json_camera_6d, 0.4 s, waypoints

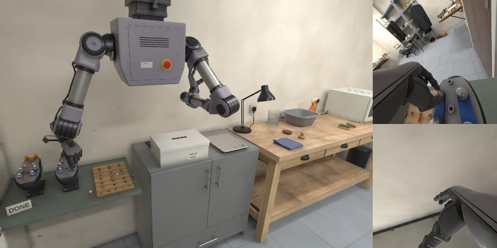R 99 -338 1372, 66 -74 10, -72 -59 37, 96, tips 15 -12 123, 26 105 124, 5 106 125, -16 106 122, -40 102 103. L -613 225 1147, -3 94 35, -82 -22 53, 4, tips 15 -33 124, 21 -59 125, 5 -45 63, -12 -43 55, -28 -40 51. Base. Camera 813, 3 -94 -34
{"right": {"position": [0.099, -0.338, 1.372], "rotation": [0.215, 0.314, 0.925, -0.716, -0.594, 0.368], "gripper": 0.096, "thumb": [0.015, -0.012, 0.123], "index": [0.026, 0.105, 0.124], "middle": [0.005, 0.106, 0.125], "ring": [-0.016, 0.106, 0.122], "little": [-0.040, 0.102, 0.103]}, "left": {"position": [-0.613, 0.225, 1.147], "rotation": [-0.575, 0.266, -0.774, -0.817, -0.223, 0.531], "gripper": 0.004, "thumb": [0.015, -0.033, 0.124], "index": [0.021, -0.059, 0.125], "middle": [0.005, -0.045, 0.063], "ring": [-0.012, -0.043, 0.055], "little": [-0.028, -0.040, 0.051]}, "base": [0.000, 0.000, 0.000]}

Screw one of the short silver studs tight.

{"right": {"position": [0.099, -0.338, 1.372], "rotation": [0.215, 0.314, 0.925, -0.716, -0.594, 0.368], "gripper": 0.096, "thumb": [0.015, -0.012, 0.123], "index": [0.026, 0.105, 0.124], "middle": [0.005, 0.106, 0.125], "ring": [-0.016, 0.106, 0.122], "little": [-0.040, 0.102, 0.103]}, "left": {"position": [-0.614, 0.225, 1.148], "rotation": [-0.309, 0.318, -0.896, -0.950, -0.136, 0.280], "gripper": 0.006, "thumb": [0.015, -0.031, 0.124], "index": [0.022, -0.060, 0.126], "middle": [0.005, -0.045, 0.062], "ring": [-0.012, -0.043, 0.055], "little": [-0.028, -0.040, 0.051]}, "base": [0.000, 0.000, 0.000]}
